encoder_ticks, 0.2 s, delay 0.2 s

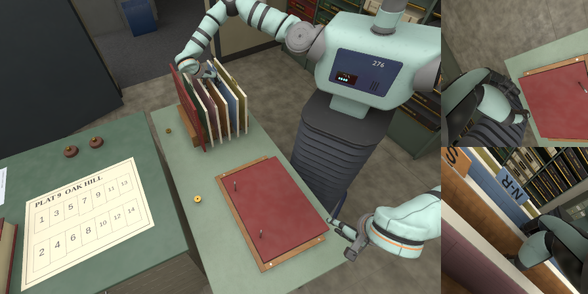R joints 43 110 -77 92 -94 112 -23, 191 -575 1037, 0 0 -100, -87 49 0, 21, tips 13 23 104, 18 56 105, 4 57 105. L joints 90 41 -85 56 156 -110 157, 545 125 1109, -20 -76 -62, 18 -65 74, 30, tips 12 -18 104, 17 -60 105, 3 -60 105. Torso joints 357. Base. Camera 860 62 1736, -45 -43 -78, -60 80 -9
2535,3302,1168,3091,977,3320,1788,21,13,23,104,18,56,105,4,57,105,3075,2518,1083,2689,3819,793,3829,30,12,-18,104,17,-60,105,3,-60,105,357,0,0,2048

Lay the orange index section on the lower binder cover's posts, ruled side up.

2534,3304,1168,3094,978,3317,1790,12,13,28,104,18,51,105,4,52,105,3075,2518,1083,2689,3819,793,3829,30,12,-18,104,17,-60,105,4,-61,105,357,0,0,2048
